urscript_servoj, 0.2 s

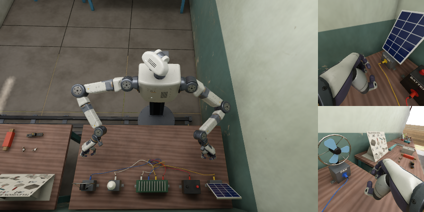R joints 47 84 -73 114 11 -68 138, 528 -514 142, 56 -4 -83, 30 -92 25, 12, tips 18 28 106, 17 66 107, 6 43 74, -10 40 66, -22 39 60. L joints 28 57 -38 119 13 -94 130, 553 367 147, 56 -12 -82, -20 -98 0, 11, tips 17 -28 106, 18 -66 108, 7 -43 74, -10 -40 66, -22 -39 59. Torso joints 721. Base. Camera 735 -45 1518, -41 3 -91, 1 100 4
servoj([0.8244, 1.4599, -1.2655, 1.9952, 0.1858, -1.1783, 2.4030]) # right
rq_move(224) # right
set_thumb([0.018, 0.028, 0.106]) # right
set_index([0.017, 0.066, 0.107]) # right
set_middle([0.006, 0.043, 0.074]) # right
set_ring([-0.010, 0.040, 0.066]) # right
set_little([-0.022, 0.039, 0.060]) # right
servoj([0.4842, 0.9888, -0.6560, 2.0817, 0.2224, -1.6324, 2.2687]) # left
rq_move(225) # left
set_thumb([0.017, -0.028, 0.106]) # left
set_index([0.018, -0.066, 0.108]) # left
set_middle([0.007, -0.043, 0.074]) # left
set_ring([-0.010, -0.040, 0.066]) # left
set_little([-0.022, -0.039, 0.059]) # left
set_torso([0.721])
set_base([0.000, 0.000, 0.0000])

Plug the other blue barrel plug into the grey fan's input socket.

servoj([0.8207, 1.4758, -1.2665, 2.0034, 0.1842, -1.1543, 2.4040]) # right
rq_move(223) # right
set_index([0.018, 0.066, 0.107]) # right
set_middle([0.006, 0.043, 0.073]) # right
servoj([0.4862, 0.9863, -0.6574, 2.0791, 0.2215, -1.6338, 2.2671]) # left
rq_move(224) # left
set_middle([0.007, -0.043, 0.073]) # left
set_little([-0.021, -0.039, 0.060]) # left
set_base([0.000, 0.000, -0.0001])
